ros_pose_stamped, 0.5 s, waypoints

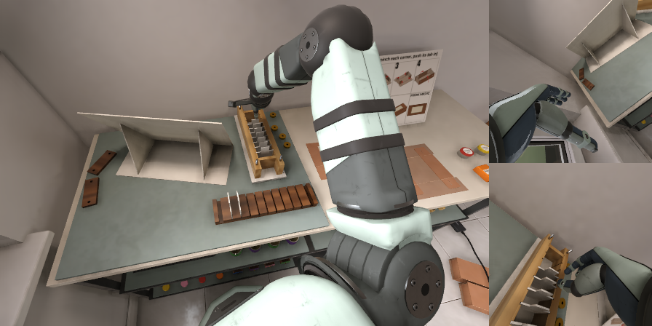R 610 -385 168, 5 -5 -100, 81 -58 7, 5, tips 13 27 105, 13 53 106, 5 36 62, -8 34 56. L 390 342 351, -1 0 -100, -97 25 1, 81, tips 13 10 103, 18 -89 104, 3 -89 105, -11 -90 102. Base. Head -31 53. Camera 117 -38 672, 51 -31 -80, -51 -86 0
right_pose: {position: {x: 0.6096, y: -0.3852, z: 0.1679}, orientation: {x: 0.890, y: 0.455, z: 0.010, w: 0.032}}
right_gripper: {position: 0.0051}
right_thumb: {thumb_x: 0.0127, thumb_y: 0.0268, thumb_z: 0.1046}
right_index: {index_x: 0.0127, index_y: 0.0526, index_z: 0.1058}
right_middle: {middle_x: 0.0054, middle_y: 0.0365, middle_z: 0.0619}
right_ring: {ring_x: -0.0085, ring_y: 0.0341, ring_z: 0.0555}
left_pose: {position: {x: 0.3899, y: 0.3420, z: 0.3511}, orientation: {x: 0.614, y: -0.789, z: -0.004, w: 0.002}}
left_gripper: {position: 0.0806}
left_thumb: {thumb_x: 0.0126, thumb_y: 0.0103, thumb_z: 0.1033}
left_index: {index_x: 0.0178, index_y: -0.0890, index_z: 0.1043}
left_middle: {middle_x: 0.0034, middle_y: -0.0895, middle_z: 0.1053}
left_ring: {ring_x: -0.0106, ring_y: -0.0901, ring_z: 0.1021}
base: {forward: 0.0000, left: 0.0000, turn_left: 0.000}
head: {pan: -0.540, tilt: 0.929}

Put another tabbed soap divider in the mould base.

right_pose: {position: {x: 0.5259, y: -0.3311, z: 0.2191}, orientation: {x: 0.985, y: 0.172, z: 0.001, w: 0.028}}
right_gripper: {position: 0.0054}
right_thumb: {thumb_x: 0.0126, thumb_y: 0.0268, thumb_z: 0.1046}
right_index: {index_x: 0.0126, index_y: 0.0519, index_z: 0.1057}
right_middle: {middle_x: 0.0054, middle_y: 0.0365, middle_z: 0.0620}
right_ring: {ring_x: -0.0085, ring_y: 0.0342, ring_z: 0.0551}
left_pose: {position: {x: 0.3903, y: 0.3421, z: 0.3509}, orientation: {x: 0.614, y: -0.789, z: -0.004, w: 0.002}}
base: {forward: 0.0001, left: 0.0000, turn_left: 0.000}
head: {pan: -0.542, tilt: 0.928}
